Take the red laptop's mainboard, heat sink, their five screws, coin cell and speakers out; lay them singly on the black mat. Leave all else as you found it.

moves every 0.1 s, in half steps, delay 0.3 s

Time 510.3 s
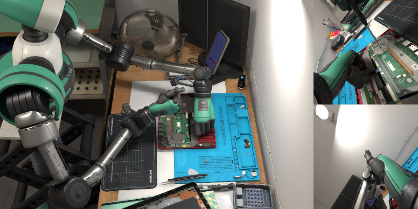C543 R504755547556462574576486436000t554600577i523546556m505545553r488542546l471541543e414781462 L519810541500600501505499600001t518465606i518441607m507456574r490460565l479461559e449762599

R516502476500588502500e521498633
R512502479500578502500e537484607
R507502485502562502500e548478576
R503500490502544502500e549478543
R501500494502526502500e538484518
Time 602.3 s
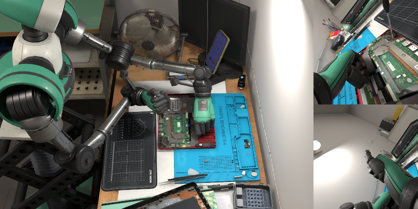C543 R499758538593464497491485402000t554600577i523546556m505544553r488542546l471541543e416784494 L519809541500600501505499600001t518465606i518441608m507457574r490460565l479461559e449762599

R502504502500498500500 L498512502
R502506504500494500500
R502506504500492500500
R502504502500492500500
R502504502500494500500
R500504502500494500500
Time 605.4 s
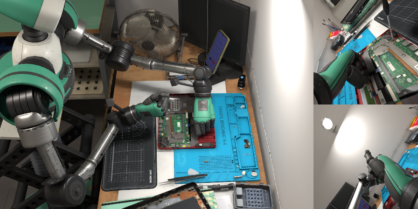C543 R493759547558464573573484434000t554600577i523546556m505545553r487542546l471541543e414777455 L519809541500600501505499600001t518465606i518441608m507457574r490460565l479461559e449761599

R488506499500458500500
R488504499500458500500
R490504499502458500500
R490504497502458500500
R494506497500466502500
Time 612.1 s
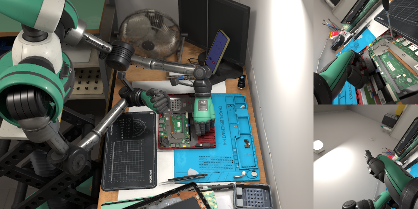C543 R499756538593463496490484402000t554600577i522546556m505545553r488542546l471541543e412785497 L519809541500600501505499600001t518465606i518441608m507456574r490460565l479461559e449761599

R502504504502486500500
R500504504500486500500
Li499496503
R500500502500496500500 L500512500
Li499497503
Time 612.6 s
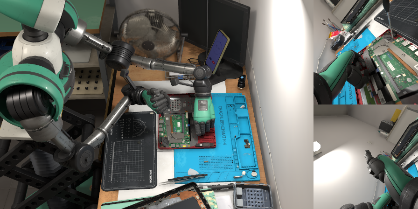C543 R499757538593463496490485402000t554600577i522546556m505544553r488542546l471541543e415784496 L519809541500600501505499600001t518465606i518440608m507456574r490460565l479461559e449761599

hold
R502502498
R502504498500498500500
R502506500500494500500
R500506500500492500500
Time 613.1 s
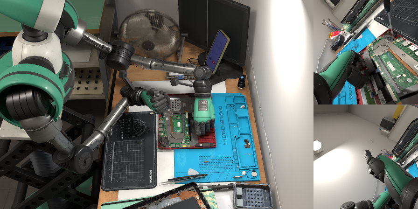C543 R499757539593463498492485401000t554600577i522546556m505544553r488542546l471541543e414784495 L519809541500600501505499600001t518465606i518441608m507456574r490460565l479461559e449761599

R500506502500492500500
R502506502500494500500e505500487
R502504502500494500500
R502504500
R500504500500496500500i501501500m500501500r500501502l500500502
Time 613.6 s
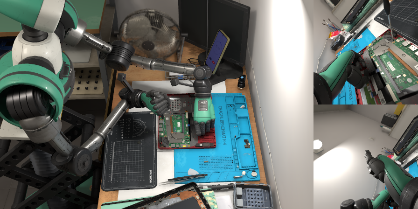C543 R499759539593462504498485401000t554600577i522546556m505544553r488542546l471541543e414785492 L519809541500600501505499600001t518465606i518441608m507456574r490460565l479461559e449761599

hold
R502504500i500501499r500501501
Ri500501499r500501500
Ri500502498m500503499r500502497l499502497
hold
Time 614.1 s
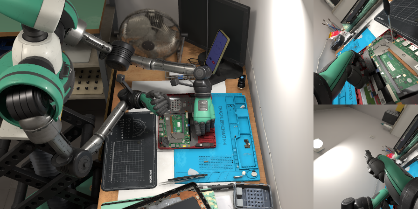C543 R499759539593463506501485401000t554600577i523546556m505544553r488542548l471540545e414785491 L519809541500600501505499600001t518465606i518441608m507456574r490460565l479461559e449761599

R502498500 Li499496504
R502494500i500502499l500501499
R502492498500508500500
R504492496500514500500m500502499 Li498496504
R504496496500518500500
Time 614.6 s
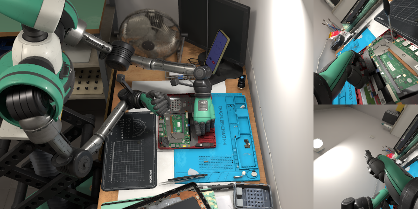C543 R499758539593463506500485401000t554600577i523546556m505545553r488542546l471541543e414785491 L519809541500600501505499600001t518465606i518441608m507457574r490460565l479461559e449761599

R504500496500514500500
R502502498500506500500
R502502500500496500500
R502502502500492500500
R500504502500492500500
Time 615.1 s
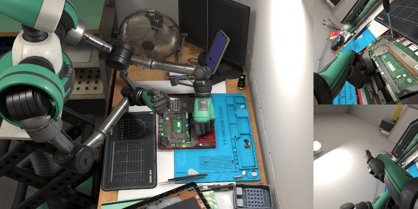C543 R499757538593463496490485402000t554600577i523546556m505544553r488542546l471541543e415784495 L519809541500600501505499600001t518465606i518441608m507457574r490460565l479461559e449761599

R500504502500492500500
R500504502500492500500 L498510502
R502504502500494500500
R502506502500494500500 L500512502
hold
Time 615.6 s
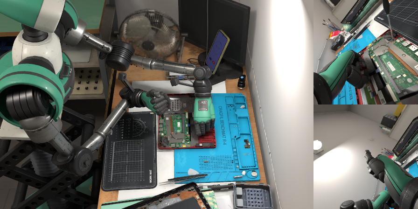C543 R499758539593462503497485401000t554600577i523546556m505544553r488542546l471541543e414785492 L519809541500600501505499600001t518465606i518441608m507457574r490460565l479461559e449761599

R500502500500496500500
Li499495502
hold
Ri500501500m500501500r500501502l500500502
R502502500 L498510502
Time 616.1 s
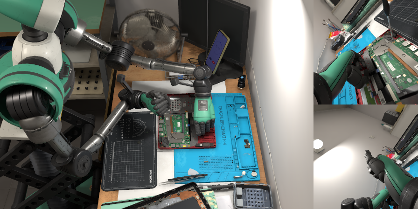C543 R499759539592462506500485401000t554600577i523546556m505544553r488542546l471541543e414785491 L519809541500600501505499600001t518465606i518441608m507457574r490460565l479461559e449761599

Ri500501499
R502502500i500501500m500501500l500500501 Li499496503
Rr500501501l500500501 Li499497503
R502502500500500500500i500501499 L500512500
Rl500501501
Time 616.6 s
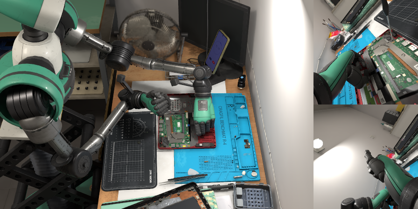C543 R499759539593463506500485401000t554600577i523546557m505544554r488542548l471540545e414785491 L519809541500600501505499600001t518465606i518440608m507456574r490460565l479461559e449762599

R504502502500496500500m500502498r500501499l500501500
R502504504500488498500i501502498m500503498r499502496l499502496 Li499497504
R500504504500478498500
R497504506500468498500
R495504507500462498500r500502499l500501499
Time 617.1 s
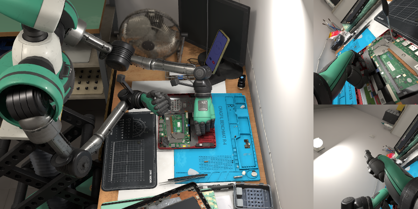C543 R499759540593463509504484401000t554600577i523547557m505545553r488542548l471540545e413785490 L519810541500600501505499600001t518465606i518441608m507457574r490460565l479461559e449761599

R493504509500458498500
R493504509500458498500
R491504507500458498500
R491504507500458500500
R491504507500456500500
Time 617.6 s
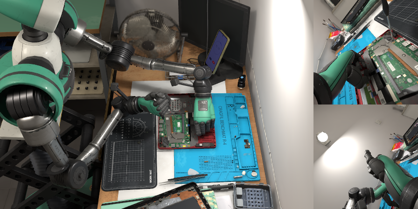C543 R498759543585463538534484407000t554600577i523546556m505545553r487542546l471540544e411785476 L519809541500600501505499600001t518465606i518442608m507457574r490460565l479461559e449761599

R490504505502456498500
R490504505502458498500 Li499496503
R490504505500458500500
R490504503500458500500
R490504501500456498500
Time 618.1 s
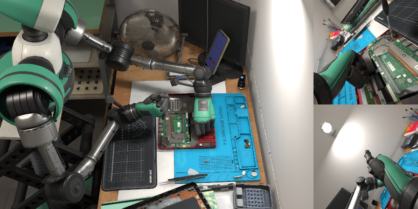C543 R494759545568462563562484423000t554600577i523546556m505545553r487542546l471540543e412781463 L519809541500600501505499600001t518465606i518442608m507457574r490460565l479461559e449761599

R490504501500456498500
R490504501500458500500 Li499495503
R490504501500458500500
R490504499502458500500
R490504499500456500500
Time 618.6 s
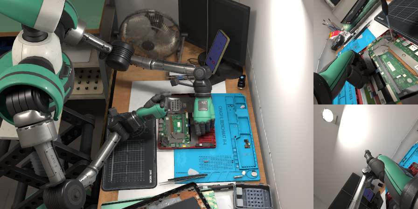C543 R490759547539463585587483453000t554600577i523546556m505545553r487542546l471540543e416771446 L519809541500600501505499600001t518465606i518441608m507457574r490460565l479461559e449761599

R490504497500456500500
R492504497500458500500
R491504495500458500500 L498510502
R491504495500458500500
R491504493500456500500 L498512502
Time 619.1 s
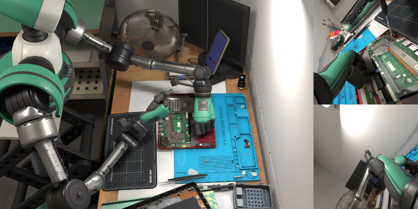C543 R486759547506463593598483487000t554600577i523546556m505545553r487542546l471540543e422761437 L519809541500600501505499600001t518465606i518441608m507457574r490460565l479461559e449761599

R491504493500456500500
R493504493500458500500 Li499497504
R493504493500458500500
R493504493500458500500
R495504490500456500500
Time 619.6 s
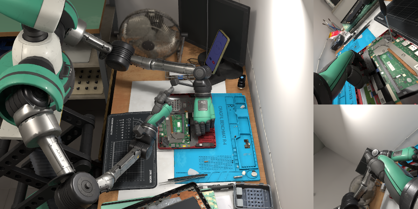C543 R483759545476463590597483519000t554600577i523546556m505545553r487542546l471540543e429752434 L519809541500600501505499600001t518465606i518441608m507456574r490460565l479461559e449762599

R495504490500456500500
R497504490500456502500 L500512502
R497504490500458502500
R497504490502458500500
R497504490502458500500 Li499496503
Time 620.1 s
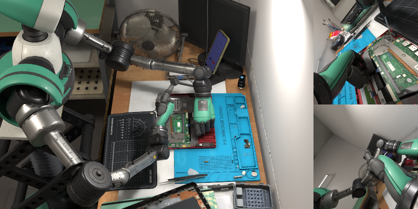C543 R479759542443464574582483555000t554600577i523546556m505545553r487542546l471540543e441744438 L519809541500600501505499600001t518465606i518441608m507457574r490460565l479461559e449761599

R499504490500456500500
R501504490500456500500
R501504488500456500500
R501504488500458502500
R501504490500458502500
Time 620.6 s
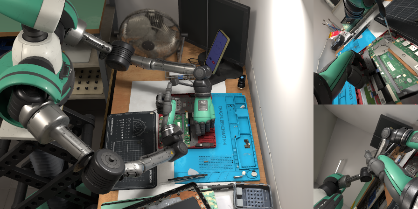C543 R477759539420464549557483581000t554600577i523547556m505545553r487542546l471540544e450742447 L519809541500600501505499600001t518465606i518441608m507457574r490460565l479461559e449761599

R501504492502460500500
R503504492500468500500 Li499496502
R503504494500478502500
hold
R500504500
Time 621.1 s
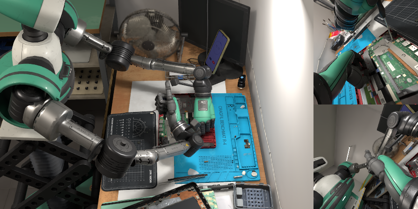C543 R477759535409465522530483594000t554600577i523547556m505545553r487542546l471540544e456742457 L519809541500600501505499600001t518465606i518441608m507457574r490460565l479461559e449761599

Li499497503
hold
R502498500500500500500
R502492500
R502488502500502502500
R500492504502510502500m500502499
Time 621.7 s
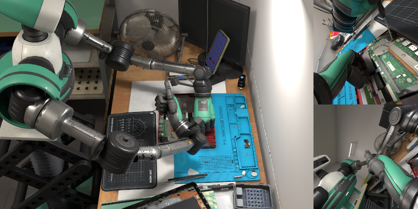C543 R477758534408464516524483596000t554600577i523546556m505545553r487542546l471540544e457742460 L519810541500600501505499600001t518465606i518441607m507456574r490460565l479461559e449761599

R501498508502526502500
R499500514500542502500
R504500520500560500500i500501500m500501500r500501502l500500502
R506500523500576500500i500501499 Li499497504
R509500525500586502500r500501501
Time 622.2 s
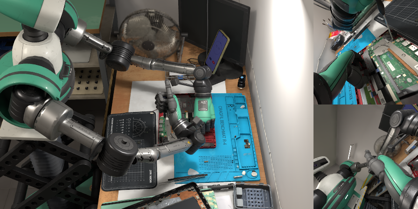C543 R477757536411464527535483592000t554600577i523546556m505545553r487542546l471540543e454742454 L519810541500600501505499600001t518465606i518441607m507457574r490460565l479461559e449761599

R513498525500590502500i500501499l500501501
R516498522500590502500m500502499r500501499l500501500e421538452
R518500520500590502500i500502499m500503499r500502497l500502497e419554472
R520500518500592502500e413576495
R521500514500592502500
